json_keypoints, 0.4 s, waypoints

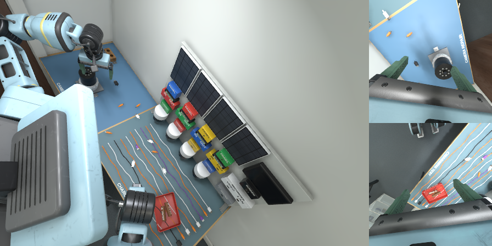R 430 -46 250, 0 0 -100, 0 100 0, 110. L 211 533 201, 1 1 -100, -100 3 -1, 108. Base. Camera 385 -59 940, 29 45 -84, 95 -2 32
{"right": {"points": [429.8, -46.4, 369.5, 429.6, -111.3, 249.5, 429.9, 18.7, 249.5]}, "left": {"points": [210.3, 531.1, 321.0, 147.5, 534.4, 200.5, 275.2, 530.8, 201.5]}, "base": [0.0, 0.0, 0.000]}

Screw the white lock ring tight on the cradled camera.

{"done": true}
